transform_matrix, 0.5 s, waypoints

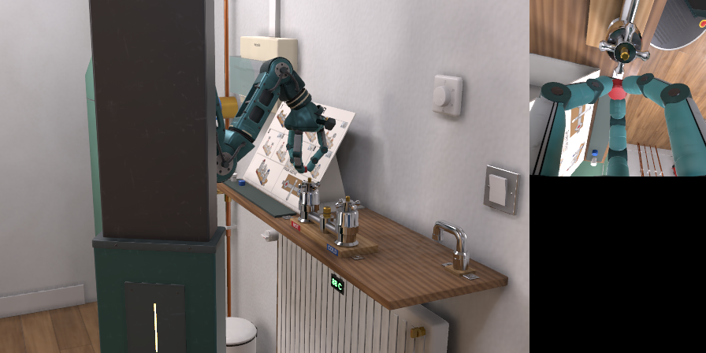R 287 -249 1100, 2 1 -100, -25 97 0, 14, tips 0 -15 152, 13 7 152, -14 8 152. Base. Camera -1248 -334 1458, 96 11 -24, 12 -99 0
matrix: -0.967 -0.254 0.019 0.287 -0.254 0.967 0.007 -0.249 -0.020 0.002 -1.000 1.100; gripper: 0.014; thumb: 0.000 -0.015 0.152; index: 0.013 0.007 0.152; middle: -0.014 0.008 0.152
base: 0.000 0.000 0.000

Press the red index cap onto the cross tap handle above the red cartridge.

matrix: -0.989 -0.151 0.012 0.260 -0.151 0.989 0.001 -0.267 -0.012 -0.001 -1.000 1.100; gripper: 0.000; thumb: 0.000 0.005 0.140; index: -0.012 -0.007 0.134; middle: 0.013 -0.008 0.132
